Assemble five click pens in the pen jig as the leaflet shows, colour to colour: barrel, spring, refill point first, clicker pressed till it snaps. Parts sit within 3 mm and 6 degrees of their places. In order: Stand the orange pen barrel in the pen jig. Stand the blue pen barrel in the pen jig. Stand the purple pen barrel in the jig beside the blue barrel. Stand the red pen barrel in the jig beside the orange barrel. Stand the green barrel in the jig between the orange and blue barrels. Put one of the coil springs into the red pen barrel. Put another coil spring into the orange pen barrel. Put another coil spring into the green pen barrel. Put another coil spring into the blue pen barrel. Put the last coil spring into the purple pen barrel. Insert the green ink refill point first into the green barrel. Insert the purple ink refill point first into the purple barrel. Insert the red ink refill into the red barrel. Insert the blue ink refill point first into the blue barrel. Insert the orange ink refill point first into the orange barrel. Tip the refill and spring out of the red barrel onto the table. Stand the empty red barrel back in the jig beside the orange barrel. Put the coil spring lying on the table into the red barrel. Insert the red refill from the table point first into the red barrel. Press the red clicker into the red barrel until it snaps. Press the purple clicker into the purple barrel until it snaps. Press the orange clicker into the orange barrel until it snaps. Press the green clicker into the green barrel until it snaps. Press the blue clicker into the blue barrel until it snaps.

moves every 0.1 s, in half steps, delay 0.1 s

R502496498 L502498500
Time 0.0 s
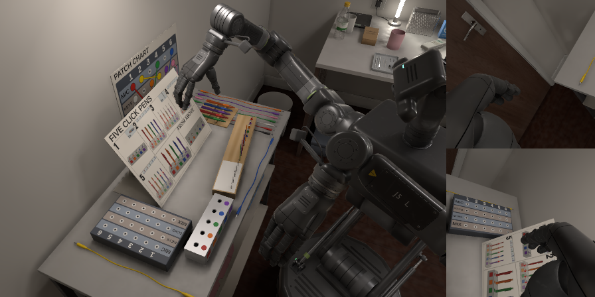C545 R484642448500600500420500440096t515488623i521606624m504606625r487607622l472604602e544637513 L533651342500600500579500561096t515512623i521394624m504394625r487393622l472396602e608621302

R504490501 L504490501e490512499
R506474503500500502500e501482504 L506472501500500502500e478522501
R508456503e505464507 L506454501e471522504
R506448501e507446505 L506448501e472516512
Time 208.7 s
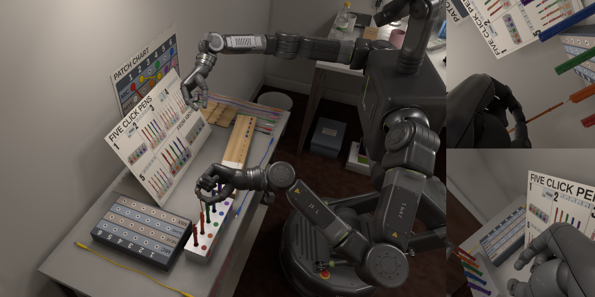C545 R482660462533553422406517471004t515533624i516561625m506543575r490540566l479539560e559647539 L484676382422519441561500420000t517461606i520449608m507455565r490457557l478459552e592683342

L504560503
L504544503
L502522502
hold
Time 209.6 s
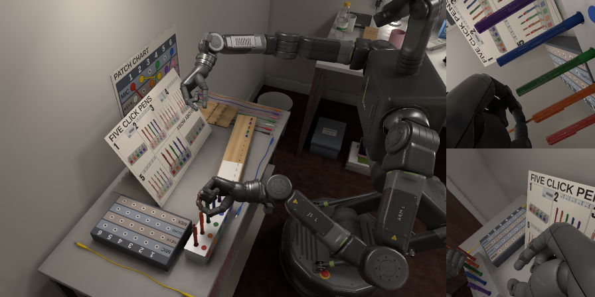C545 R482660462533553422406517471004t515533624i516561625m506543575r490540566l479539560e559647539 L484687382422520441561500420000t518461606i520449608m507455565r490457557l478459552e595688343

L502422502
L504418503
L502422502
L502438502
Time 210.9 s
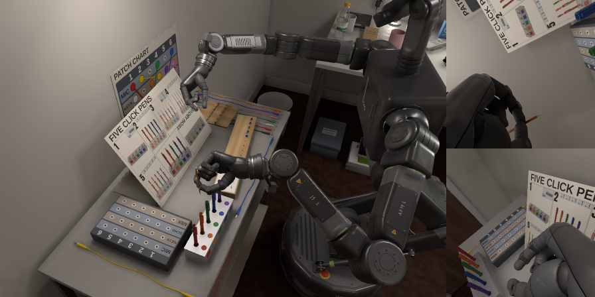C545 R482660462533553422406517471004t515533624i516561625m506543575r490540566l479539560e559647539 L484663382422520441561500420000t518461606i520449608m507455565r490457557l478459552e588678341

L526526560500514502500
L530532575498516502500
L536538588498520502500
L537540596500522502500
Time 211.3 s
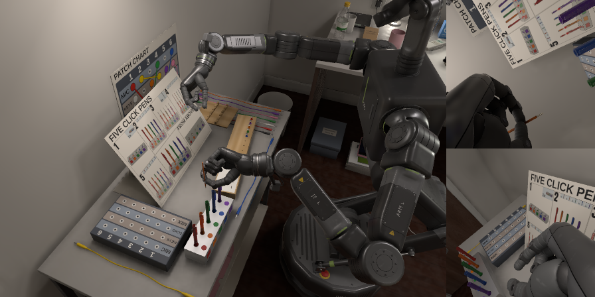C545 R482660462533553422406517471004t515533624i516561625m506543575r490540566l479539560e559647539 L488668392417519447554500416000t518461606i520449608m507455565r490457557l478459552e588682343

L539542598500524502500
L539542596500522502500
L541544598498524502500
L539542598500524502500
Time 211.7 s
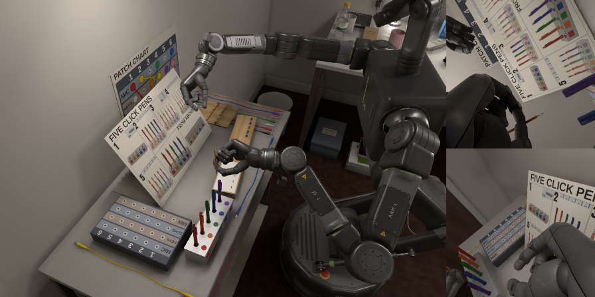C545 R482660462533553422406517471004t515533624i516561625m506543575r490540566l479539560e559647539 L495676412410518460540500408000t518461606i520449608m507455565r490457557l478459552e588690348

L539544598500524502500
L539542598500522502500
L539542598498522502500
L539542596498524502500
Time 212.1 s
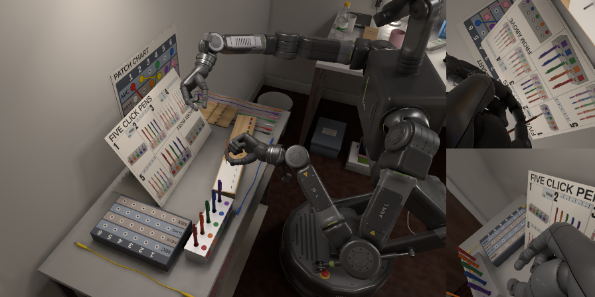C545 R482660462533553422406517471004t515533624i516561625m506543575r490540566l479539560e559647539 L502685432405516475525500403000t518461606i520449608m507455565r490457557l478459552e588699355

L537544596500524502500
L537544596500524502500
L536548592500524502500
L531554581500524502500
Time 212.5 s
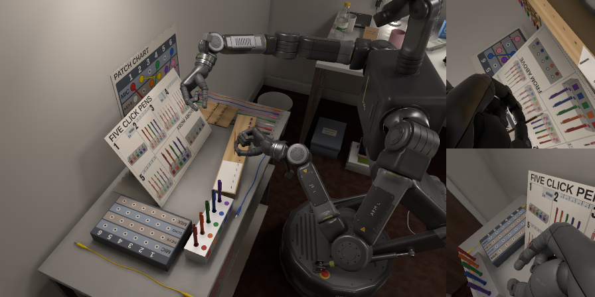C545 R482660462533553422406517471004t515533624i516561625m506543575r490540566l479539560e559647539 L509694451402515490510500400000t518461606i520449608m507455565r490457557l478459552e588708364

L521562551500518502500
L511566522500514502500
L504556503
L502540498500504500500
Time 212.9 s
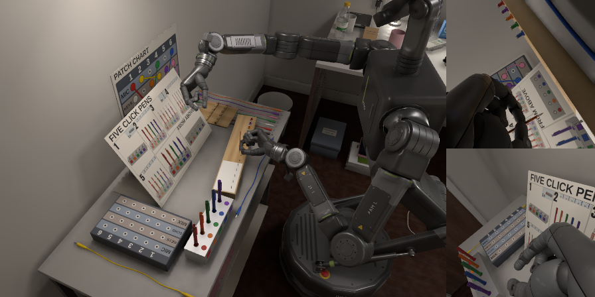C545 R482660462533553422406517471004t515533624i516561625m506543575r490540566l479539560e559647539 L514706463401513503497499400000t518461607i520449608m507455565r490457557l478459552e592713369

L502518500
hold
hold
L502498500
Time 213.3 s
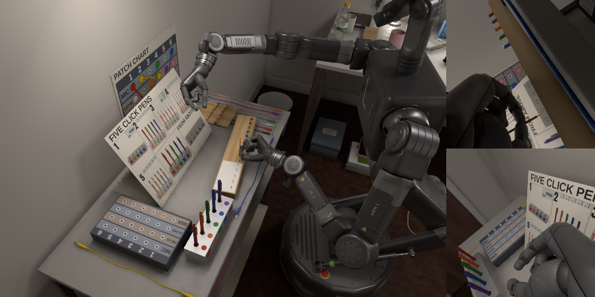C545 R482660462533553422406517471004t515533624i516561625m506543575r490540566l479539560e559647539 L514712463401514505495500400000t518461607i520449608m507455565r490457557l478459552e595714369

hold
hold
hold
L500500498
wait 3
L504496501
L508498501
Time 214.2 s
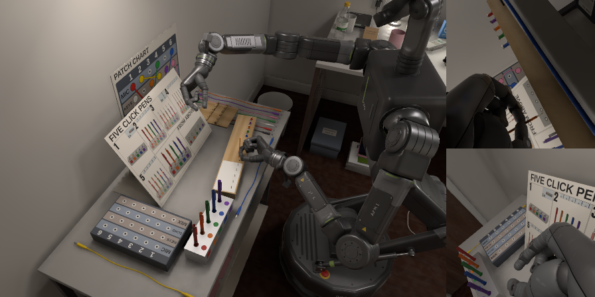C545 R482660462533553422406517471004t515533624i516561625m506543575r490540566l479539560e559647539 L513712462401514504495499400000t518461607i520449608m507455565r490457557l478459552e595714368

hold
L504502501
L502504500
L502510500
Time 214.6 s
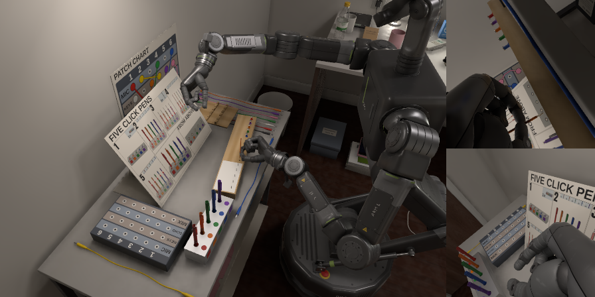C545 R482660462533553422406517471004t515533624i516561625m506543575r490540566l479539560e559647539 L514713462401514504495499400000t518461607i520449608m507455565r490457557l478459552e596714368

L502510500
L502510500
L502510500
L502510502
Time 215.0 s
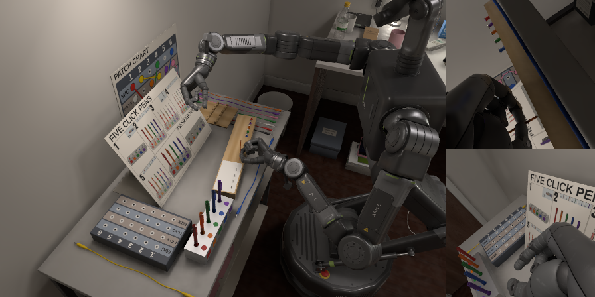C545 R482660462533553422406517471004t515533624i516561625m506543575r490540566l479539560e559647539 L514715462401514504495499400000t518461607i520449608m507455565r490457557l478459552e597715369

L502510502
L502508500
hold
hold
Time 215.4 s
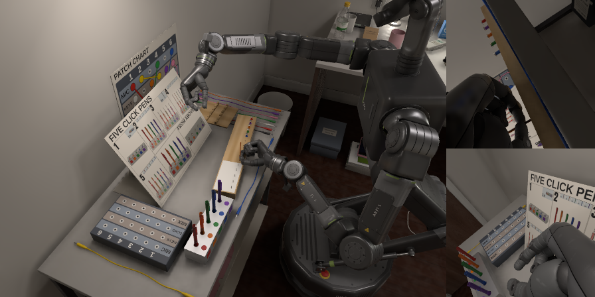C545 R482660462533553422406517471004t515533624i516561625m506543575r490540566l479539560e559647539 L514717462401514504495499400000t518461607i520449608m507455565r490457557l478459552e599716369

hold
L502502502t500498499i500502498
L502504502t499500500i500501500
L502504500t500501500i500499500
Lt500502500i500498500
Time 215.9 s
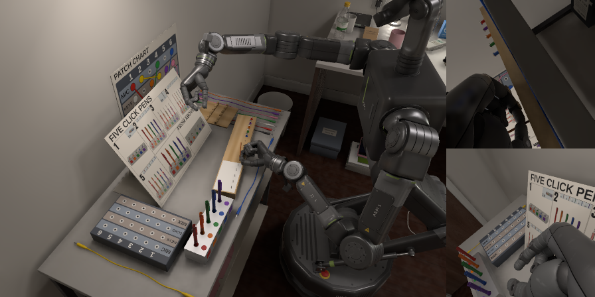C545 R482660462533553422406517471004t515533624i516561625m506543575r490540566l479539560e559647539 L514718462401514504495499400000t517461607i520449608m507455565r490457557l478459552e599716370

Lt501503500i500496500
Lt500505500i499492500m500501505r500501504l500500502
Lt500503500m500500506l500502505
L504496501i499496500m500500506r500500504
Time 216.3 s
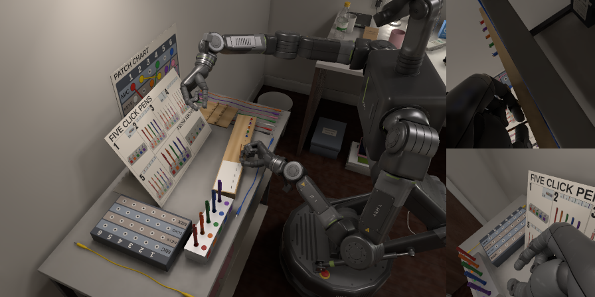C545 R482660462533553422406517471004t515533624i516561625m506543575r490540566l479539560e559647539 L514718462401514504495500400000t518465607i520444608m507456566r490458558l478459553e600716369

L514492500m500500505r500499503l500500503
L526486500500500498500r500500502l500500502
L530466500499500494500r500500502l501501502
L524444501500500488500l501501502
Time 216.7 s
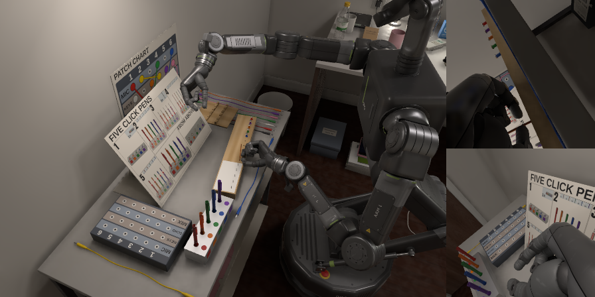C545 R482660462533553422406517471004t515533624i516561625m506543575r490540566l479539560e559647539 L516717462401514505495500400003t518466607i519440608m507456573r490458563l478460558e600716369

L518428500500500484500r500501501
L514422500498500482500r500501501
L514436500498500484500
L512452502500500488500r500501501
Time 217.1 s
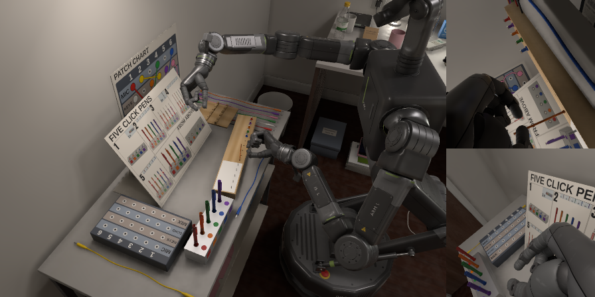C545 R482660462533553422406517471004t515533624i516561625m506543575r490540566l479539560e559647539 L520705462403524504495500400003t518466607i519440608m507456574r490459565l479461560e591710366

L508474501
hold
hold
hold
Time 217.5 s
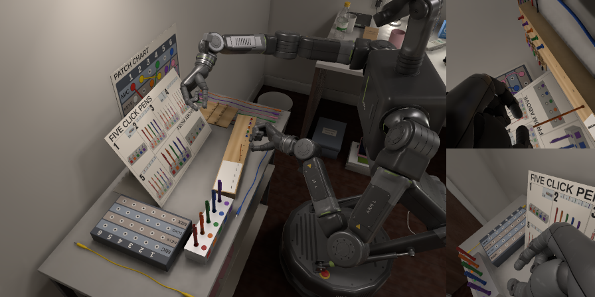C545 R482660462533553422406517471004t515533624i516561625m506543575r490540566l479539560e559647539 L522699462404529504495500400003t518466607i519440608m507456574r490460566l479461560e586707366

L496486501
L490476501
L473476502
L462486501
L464500501
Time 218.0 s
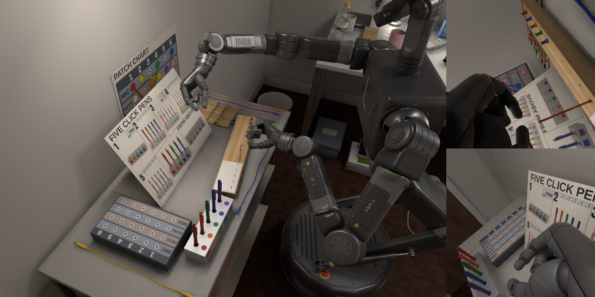C545 R482660462533553422406517471004t515533624i516561625m506543575r490540566l479539560e559647539 L519696462404529504495500400003t518466607i519440608m507456574r490460566l479461560e583706366

L478510501
hold
hold
hold
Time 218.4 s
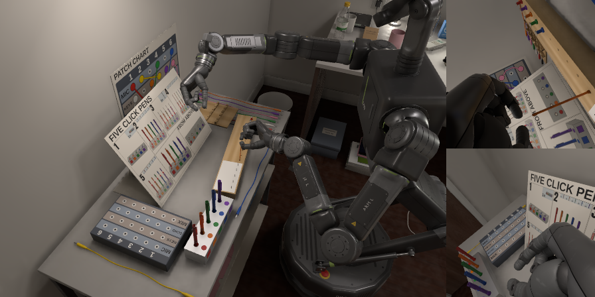C545 R481660462533553422406517471004t515533624i516561625m506543575r490540566l479539560e559647539 L514698462404529504496500400003t518466607i519440608m507456574r490460566l479461560e581705367

hold
L505506505500498500500
L509514507
L507520507
L504518503
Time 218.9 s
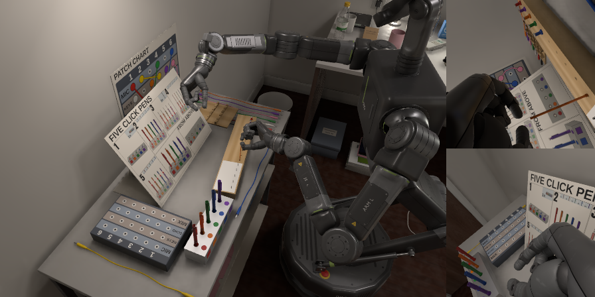C545 R481660462533553422406517471004t515533624i516561625m506543575r490540566l479539560e559647539 L514698463404529504496500400003t518466607i519440608m507456574r490460566l479461560e582706367

L502510500
hold
hold
hold
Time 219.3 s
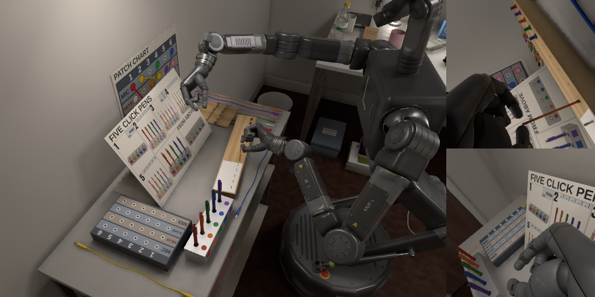C545 R482660462533553422406517471004t515533624i516561625m506543575r490540566l479539560e559647539 L515702463404529503496500400003t518466607i519440608m507456574r490460566l479461560e584707368

L502500500t500495500i500505500
L502500498502502500500
Li500505500
L502498500i501505500
Lt500499500
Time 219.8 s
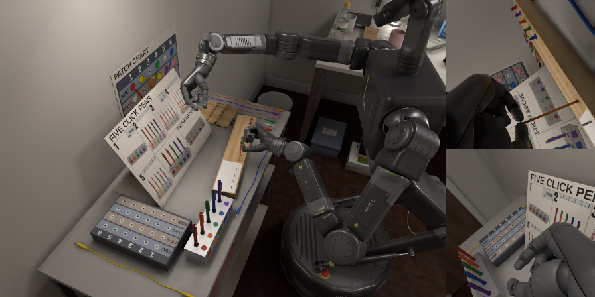C545 R482660462533553422406517471004t515533624i516561625m506543575r490540566l479539560e559647539 L515702463404529504496501400000t518462607i519445608m507456574r490460566l479461560e584707367

Lt500498500
Lt500496500i500502499
Lt500499499
Lt500497497i500505497m500500499r500500499l500500498
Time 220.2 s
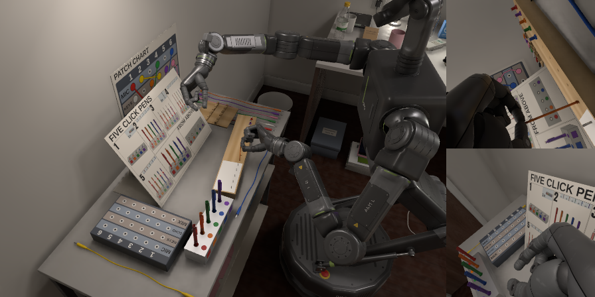C545 R482660462533553422406517471004t515533624i516561625m506543575r490540566l479539560e559647539 L515702463404529505495501400000t517460607i519447609m507456574r490460566l479461560e584707367

Li501506496m500500497r500500497l501500497
Lt501496498i501505497
L502496500m500500497r500500497l501499497
L502480500m500500497r500500497
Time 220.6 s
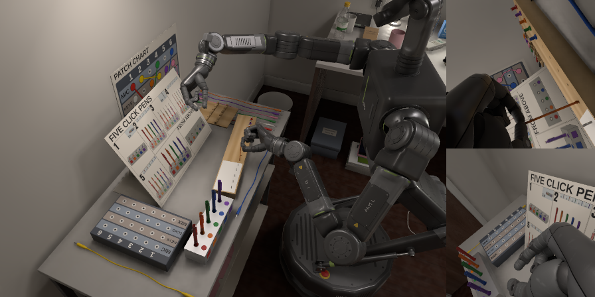C545 R482660462533553422406517471004t515533624i516561625m506543575r490540566l479539560e559647539 L515702463404529505495501400000t518461606i519448608m507456571r490460563l479461557e584707367

L502464500m500500497l500500498
L500452500500498500500m500500497r500500497l500500498
L495452495
L482454481500494500500m500500497r500499498l500499498
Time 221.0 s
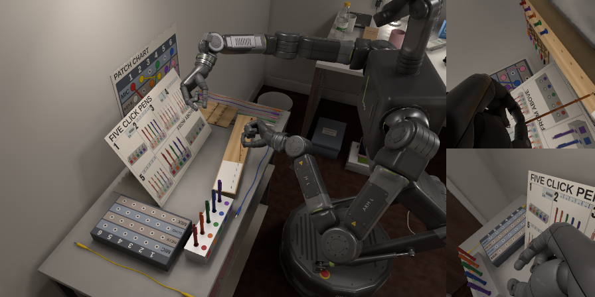C545 R482660462533553422406517471004t515533624i516561625m506543575r490540566l479539560e559647539 L514695463404529504496501400000t518461607i519448608m507456567r490460560l479460554e581705367

L465456463500488500500
L449454445500482500500
L439452433500478500500r500499499
L431448428500476500500
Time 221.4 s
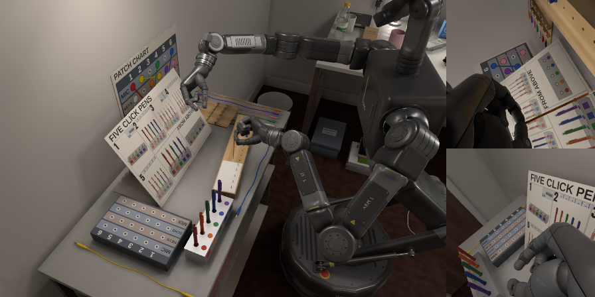C545 R482660462533553422406517471004t515533624i516561625m506543575r490540566l479539560e559647539 L506687454404529495505501400000t518461607i519448608m507456565r490459558l479459552e577700365

L429446426500476500500
L430446424500476500500
L434446422500476500500
L443448415500476500500
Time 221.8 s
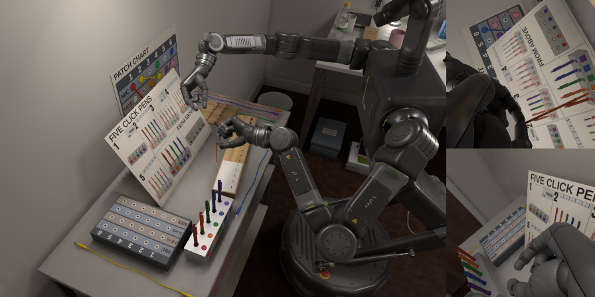C545 R481660462533553422406517471004t515533624i516561625m506543575r490540566l479539560e559647539 L492677438407530480521501402000t518461607i519448608m507456565r490458558l479459552e573693362

L456452409498476500500
L471456399498474500500
L486460393500474502500
L497464393500476502500
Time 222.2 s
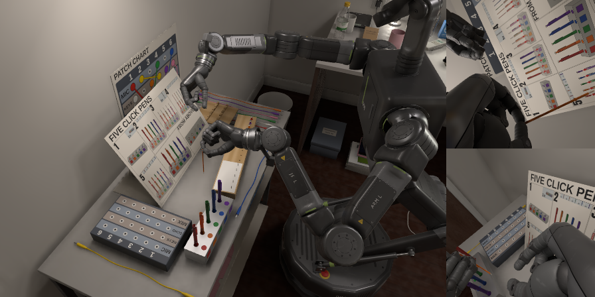C545 R481660462533553422406517471004t515533624i516561625m506543575r490540566l479539560e559647539 L484668419411530464537500407000t518461607i519448608m507456565r490458558l479459552e572685357

L501468391500476500500
L503468391500476500500
L502470395500476500500
L503476407498480500500
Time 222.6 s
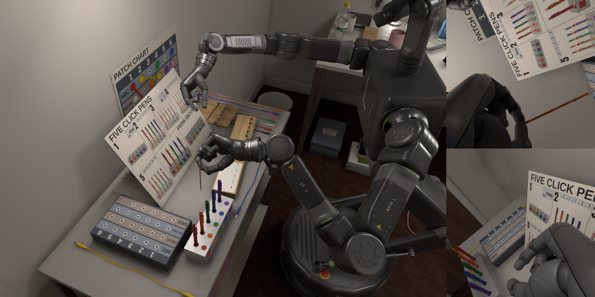C545 R482660462533553422406517471004t515533624i516561625m506543575r490540566l479539560e559647539 L483662396418530451552501415000t518461607i519448608m507456565r490458558l479459552e579679347

L502490426498484500500
L503506452500490500500
L503518478500494500500
L503516496
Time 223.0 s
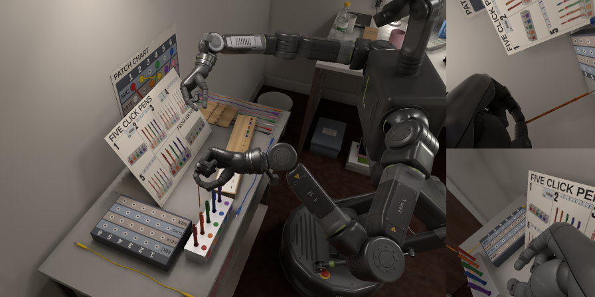C545 R482660462533553422406517471004t515533624i516561625m506543575r490540566l479539560e559647539 L484661382423530443560500420000t518461607i519448608m507456565r490458558l479459552e585674341

hold
hold
hold
hold
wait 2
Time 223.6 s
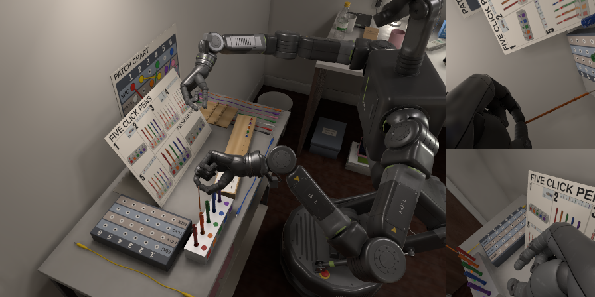C545 R482660462533553422406517471004t515533624i516561625m506543575r490540566l479539560e559647539 L484663382424530442560500420000t518461607i519448608m507456565r490458558l479459552e586675341

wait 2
L503498505498500500500
L503500505496500499500
L503508505
L504514503
L504518503
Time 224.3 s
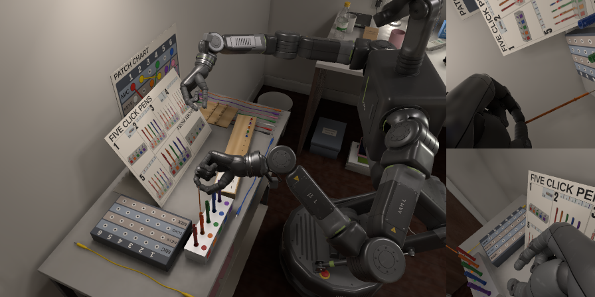C545 R482660462533553422406517471004t515533624i516561625m506543575r490540566l479539560e559647539 L484664383424529442560499420000t518461607i519448608m507456565r490458558l479459552e586675341

L502516500500500500500
L502520500
L502526500
L504538503
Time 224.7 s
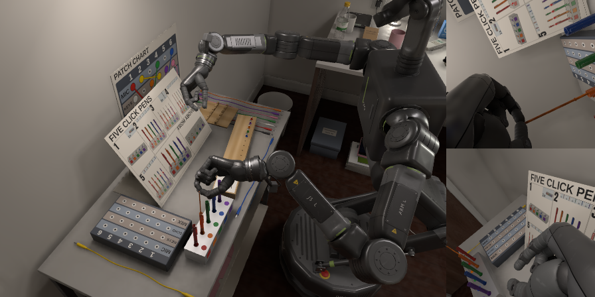C545 R482660462533553422406517471004t515533624i516561625m506543575r490540566l479539560e559647539 L484669382424529442560499420000t518461607i519448608m507456565r490458558l479459552e588677341

L504552503
L502562502
L502564502
L502554502
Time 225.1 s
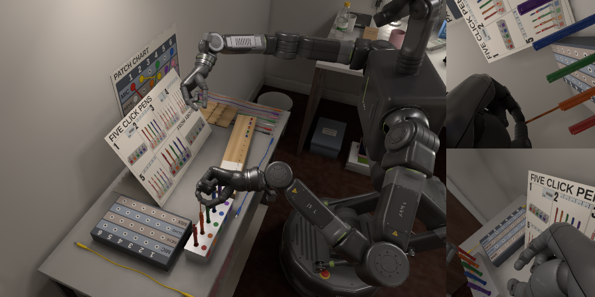C545 R482660462533553422406517471004t515533624i516561625m506543575r490540566l479539560e559647539 L484680382424529442560499420000t518461607i519448608m507456565r490458558l479459552e591680341

L504540503
L504520501
hold
L502498502
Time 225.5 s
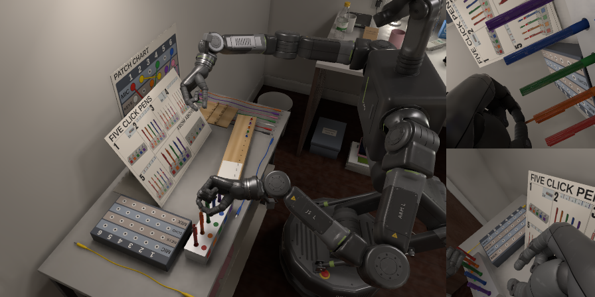C545 R482660462533553422406517471004t515533624i516561625m506543575r490540566l479539560e559647539 L484687382424529442560499420000t518461607i519448608m507456565r490458558l479459552e593684342

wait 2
L502502500
L502508500
L502512500
L502510500
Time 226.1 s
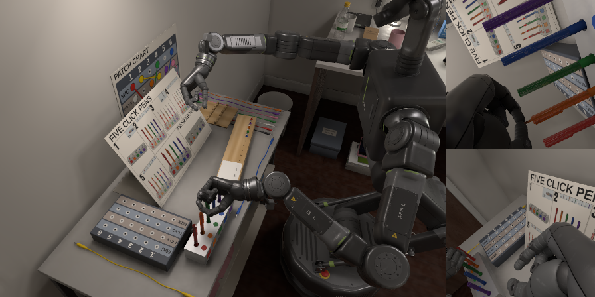C545 R482660462533553422406517471004t515533624i516561625m506543575r490540566l479539560e559647539 L484688382424529442560499420000t518461607i519448608m507456565r490458558l479459552e593684342

L502506502
hold
hold
hold
